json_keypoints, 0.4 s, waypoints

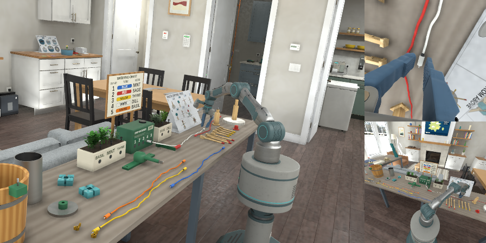R 646 -435 41, 13 1 -99, 99 7 13, 23. Base. Camera -354 2008 743, 42 -87 -25, -88 -46 11
{"arm": {"points": [630.6, -436.3, 160.3, 624.6, -436.7, 38.5, 667.3, -433.9, 44.0]}, "base": [0.0, 0.0, 0.000]}

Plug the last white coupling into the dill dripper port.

{"arm": {"points": [632.3, -436.3, 127.4, 629.3, -436.5, 6.0, 665.9, -434.1, 10.8]}, "base": [0.1, 0.0, 0.000]}
